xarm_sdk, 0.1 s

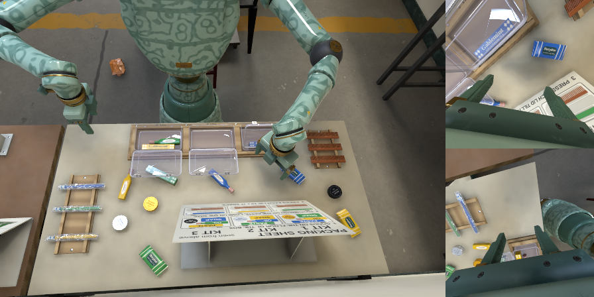R 396 -290 132, 1 0 -100, -100 0 -1, 60. L 541 279 90, 0 0 -100, 79 61 0, 105. Base. Camera 876 56 883, -44 8 -89, 6 100 6
right.set_servo_cartesian([396.1, -289.7, 132.3, -179.5, -0.2, -90.0])
right.set_gripper_position(464)
left.set_servo_cartesian([540.6, 279.3, 89.6, -179.8, 0.2, 127.8])
left.set_gripper_position(812)
base.move(0.0, 0.0, 0.0)

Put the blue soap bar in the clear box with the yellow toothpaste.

right.set_servo_cartesian([396.1, -289.6, 132.3, -179.5, -0.2, -90.0])
left.set_servo_cartesian([542.3, 334.7, 80.1, -179.8, 0.2, 132.8])
base.move(0.1, 0.0, 0.0)
